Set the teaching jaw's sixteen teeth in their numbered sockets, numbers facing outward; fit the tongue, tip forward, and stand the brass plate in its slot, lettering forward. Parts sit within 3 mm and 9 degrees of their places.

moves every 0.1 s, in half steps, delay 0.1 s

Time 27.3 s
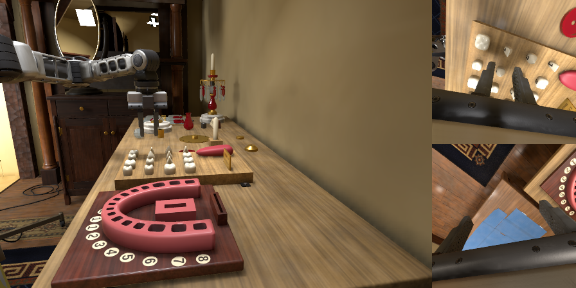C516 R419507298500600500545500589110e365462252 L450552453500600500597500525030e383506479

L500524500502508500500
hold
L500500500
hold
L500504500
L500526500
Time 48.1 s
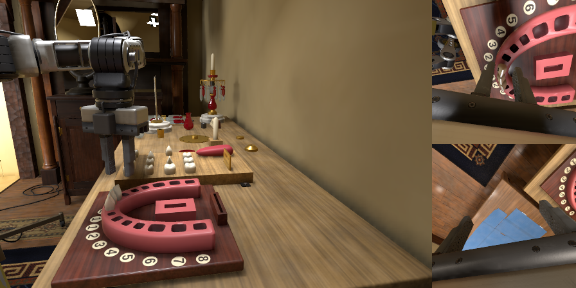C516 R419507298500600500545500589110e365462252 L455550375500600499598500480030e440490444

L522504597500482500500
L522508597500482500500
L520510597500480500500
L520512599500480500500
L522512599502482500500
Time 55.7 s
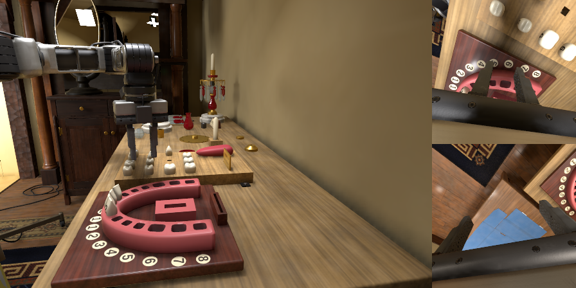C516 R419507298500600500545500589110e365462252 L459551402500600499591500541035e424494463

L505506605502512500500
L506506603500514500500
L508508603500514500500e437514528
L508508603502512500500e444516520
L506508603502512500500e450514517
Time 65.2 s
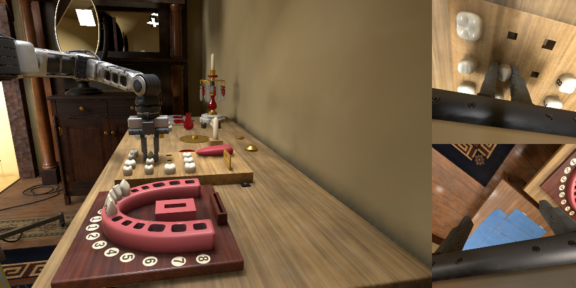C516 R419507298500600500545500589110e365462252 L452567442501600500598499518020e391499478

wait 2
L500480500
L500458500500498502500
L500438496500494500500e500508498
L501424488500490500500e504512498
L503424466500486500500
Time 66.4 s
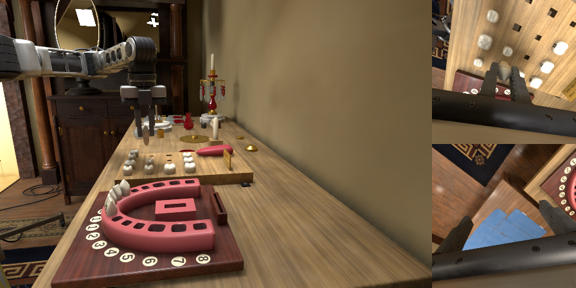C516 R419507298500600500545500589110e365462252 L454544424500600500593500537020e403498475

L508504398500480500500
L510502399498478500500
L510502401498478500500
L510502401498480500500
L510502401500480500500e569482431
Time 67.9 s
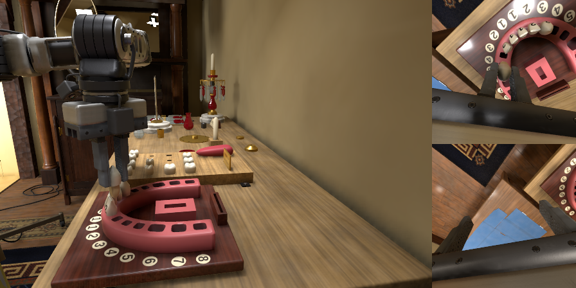C516 R420507298500600500545500589110e365462252 L460546351500600500562500579020e449489422

hold
hold
L500528500
L502556500
L502560502e503520494
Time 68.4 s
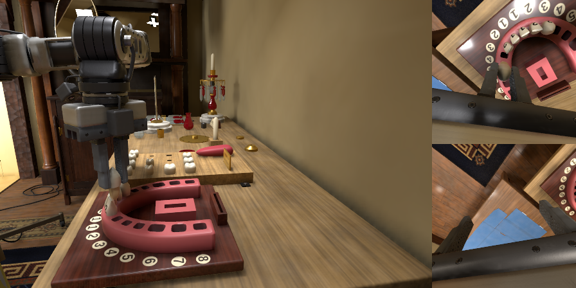C516 R419506298500600500545500589110e365462252 L460548351500600500562500579020e449490422

L500550500e503516494
L498540500e501514494
L500528500500500500515
L500512500
L500502500
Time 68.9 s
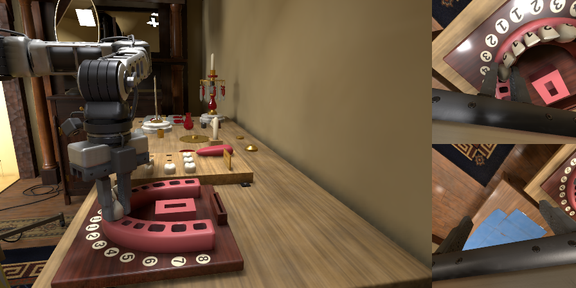C516 R419507298500600500545500589110e365462252 L460561351500600500562500579028e450495421

hold
hold
hold
L500478500
L500454504500502500500
L494444521500506500500
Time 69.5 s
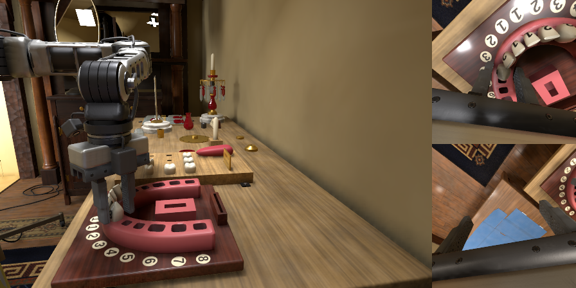C516 R420507298500600500545500589110e365462252 L460559351500600500562500579035e450494422

L490448543500512500500
L483468573500518500500
L477490592500522500500
L476502600502524500500
L476506602502524500500
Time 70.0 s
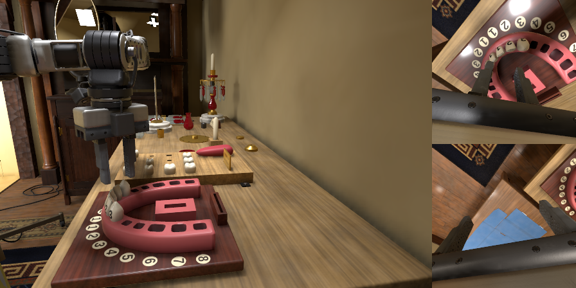C516 R420507298500600500545500589110e365462252 L456549366500600500572500570035e444491437

L474508602500522500500
L474508602500522500500
L476508602502522500500
L476508600502522502500
L476508600502524502500
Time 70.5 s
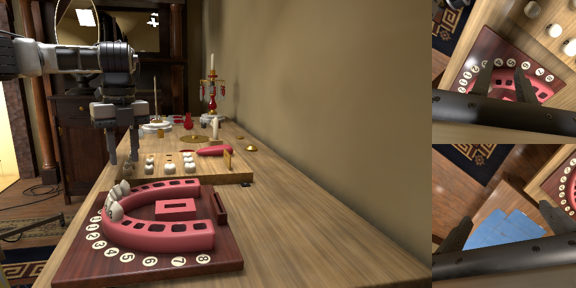C516 R420507298500600500545500589110e365462252 L450551394501600500585499552035e425495462

L476508602500524500500
L474508602500524500500e389516547
L474508602502522500500e392518537
L476512600502522500500e393518527
L478518596502522500500
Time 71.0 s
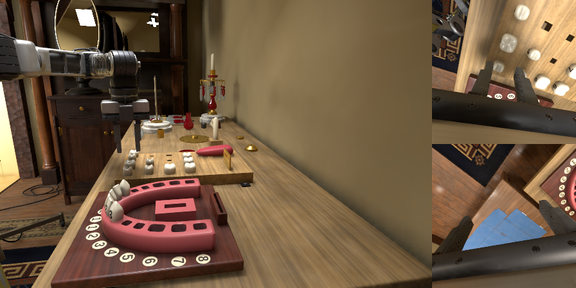C516 R419507298500600500545500589110e365462252 L443553422500600500595500533035e396499477

L482522575500518500500
L487520549500514500500
L494510523
hold
L502500500
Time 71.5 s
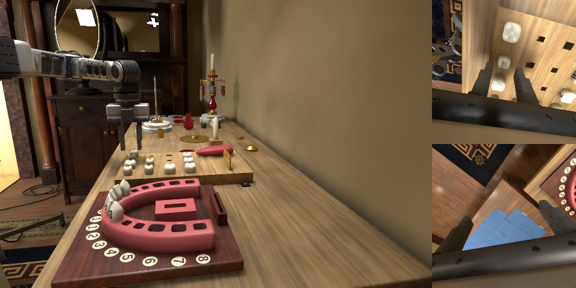C516 R419507298500600500545500589110e365462252 L439558439500600500598500519035e379500479

hold
L500504500
L500526500
L500546500
L500542500e504502500
L500528500e502506500
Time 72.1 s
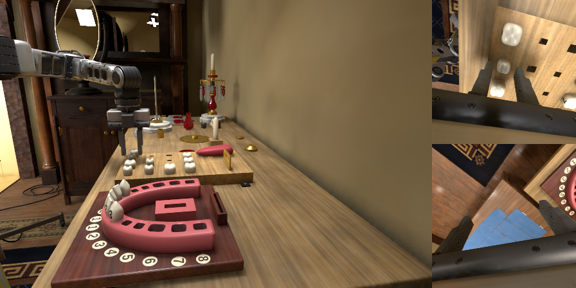C516 R419507298500600500545500589110e365462252 L439563439500600500598500519035e380499479

L500512500
hold
L500500500
L500500500500500500465
hold
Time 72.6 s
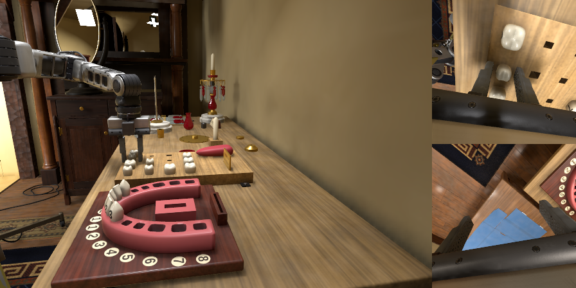C516 R420506298500600500545500589110e365462252 L439567439500600500598500519035e380500479

hold
hold
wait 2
L500480500
L500458498500502500500
L500438496500508500500
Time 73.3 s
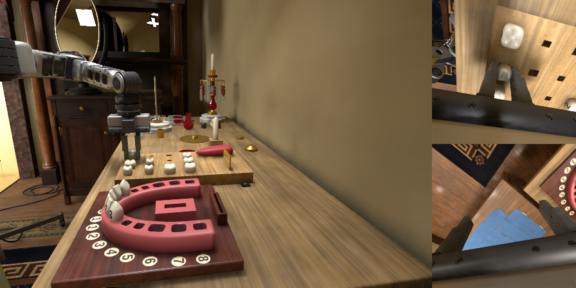C516 R420507298500600500545500589110e365462252 L439564439500600500598500519021e380500479

L503426490500516500500
L511426471500526500500e530504499
L517436449500532500500e559504494
L525458430502534500500
L529480416500536500500
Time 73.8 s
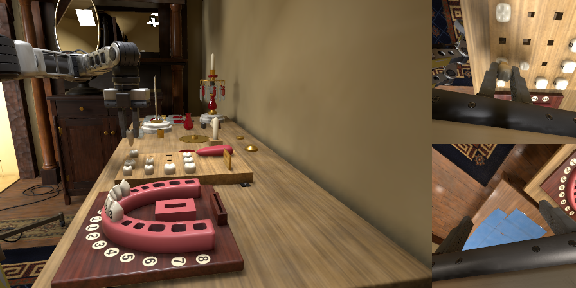C516 R419506298500600500545500589110e365462252 L442545431501600500600499497021e386500479

L529494410500536502500
L531502411500534500500
L531504413500534500500
L529504412498534500500
L529504410498534500500
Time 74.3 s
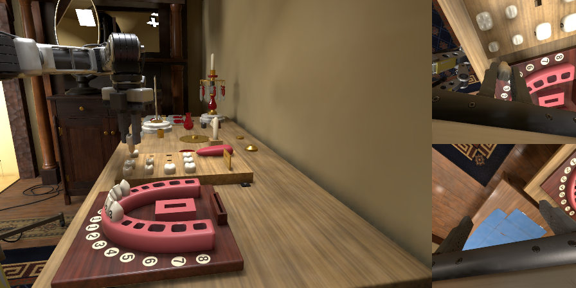C516 R420507298500600500545500589110e365462252 L450545407500600501593500464021e412495471

L531504411498536500500
L531502411498536500500
L529502414500534498500
L523502432500526498500
L517502455500518500500
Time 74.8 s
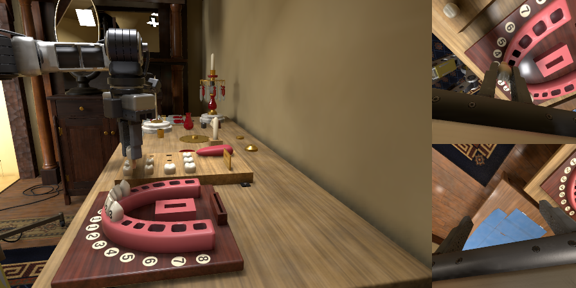C516 R420507298500600500545500589110e365462252 L458546383500600501577500436021e434493453

L508500479
L503500494498502500500
L500500500
hold
hold
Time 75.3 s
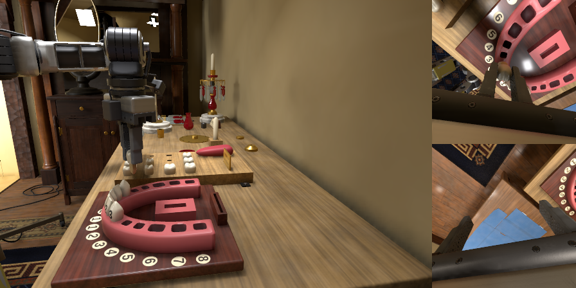C516 R420507298500600500545500589110e365462252 L459546378500600500573500432021e438493448

hold
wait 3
L498528502
L498554502
L500560500
L500550500e502508498
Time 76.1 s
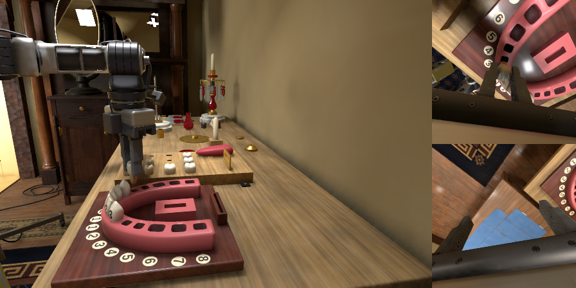C516 R420507298500600500545500589110e365462252 L459553379500600500573500432021e438495448

L500540500
L500526500500500498513
L500514500
hold
hold
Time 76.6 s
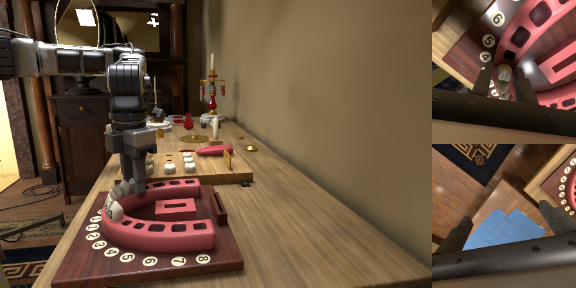C516 R420507298500600500545500589110e365462252 L459561379501600500573500432034e438497447

L500500500
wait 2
L500480500
L500458502
L499448512500492500500
L497452526500480500500
L496468544500472500500
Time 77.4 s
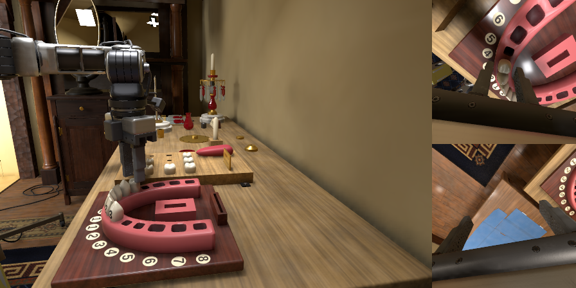C516 R419507298500600500545500589110e365462252 L459554380501600500575500433034e437495449

L494488560500468500500
L493500568500466502500
L493506570500466502500
L493508568500466500500
L493510568502466500500
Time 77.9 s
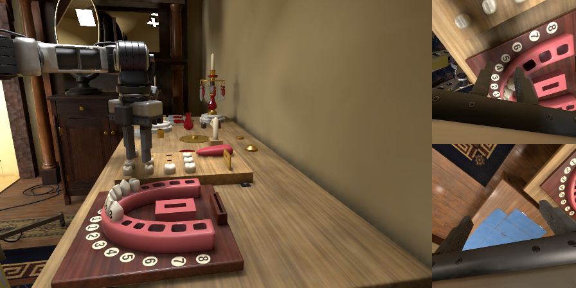C516 R420507298500600500545500589110e365462252 L457550396500600500591500459034e426495461

L493510568502466500500
L495510568500464500500
L495510568500464500500
L493512566500466500500e447508527
L493516566500466500500e447510523
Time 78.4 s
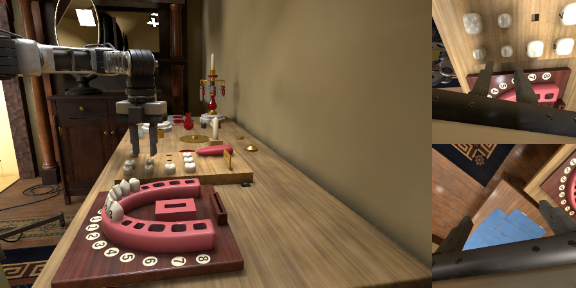C516 R419507298500600500545500589110e365462252 L456553414500600500600500491034e411495471

L494520562500468500500e452508519
Re500502498 L495518548500474500500e465504512
L497514532502482500500
L498508516502490500500
hold
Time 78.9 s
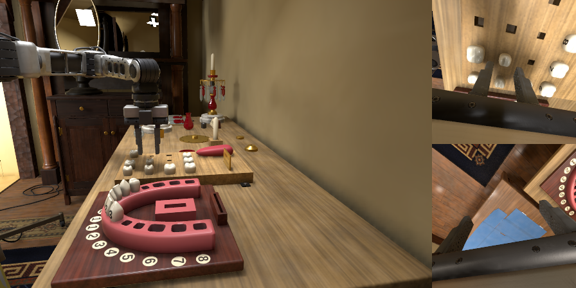C516 R419506298500600500545500589110e365463252 L455557428500600500598500517034e400497476

hold
hold
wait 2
L502500498
hold
hold
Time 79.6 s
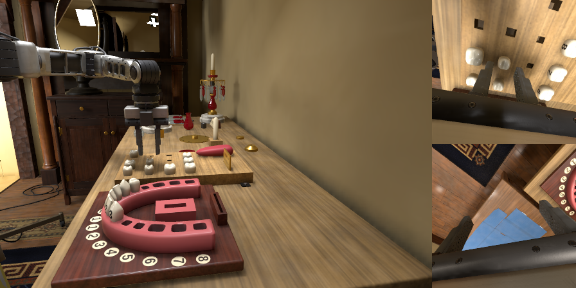C516 R419507298500600500545500589110e365463252 L455558429500600501598500519034e400497476

hold
L500524500
L500548500
L500546500
L500528500
L498512500
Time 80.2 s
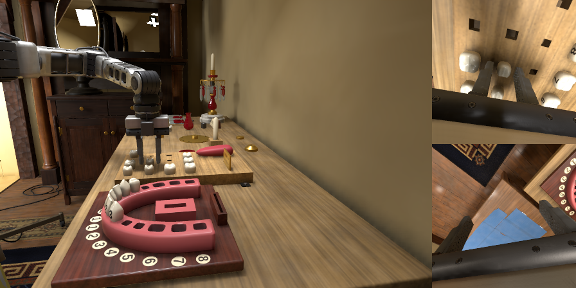C516 R420507298500600500545500589110e365463252 L455565429500600501598500519034e401497475

hold
hold
L500500500500500500465
hold
hold
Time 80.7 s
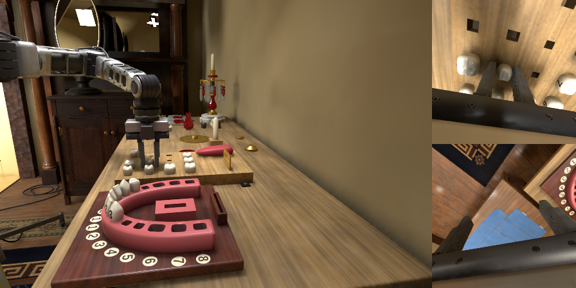C516 R420507298500600500545500589110e365463252 L455567429500600501598500519022e402497475

hold
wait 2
L500480500
L500458500
L500436496498494500500
L501422488500486500500
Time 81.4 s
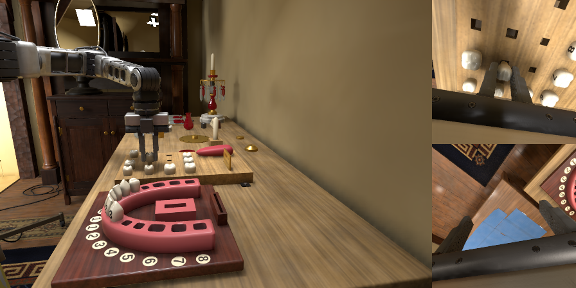C516 R420507298500600500545500589110e365463252 L455560429500600500598500519021e401497476

L506424464500478500500
L508434437500472500500
L513458415500468502500
L514484405500468502500
L514498401500470500500e581490450
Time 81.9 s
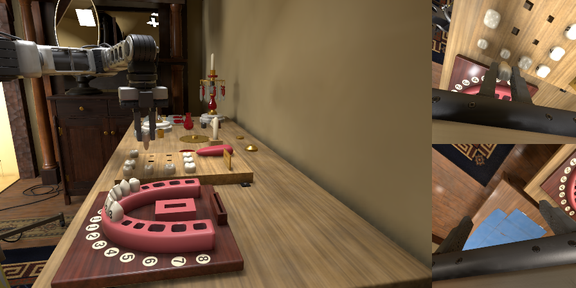C516 R419507298500600500545500589110e365463252 L457544413500600500590500543021e411496472

L514502399500470500500e578486442
L513504397498468500500e577486435
L515504397498468498500e572488429
L514502399500470498500
L514500399500470500500
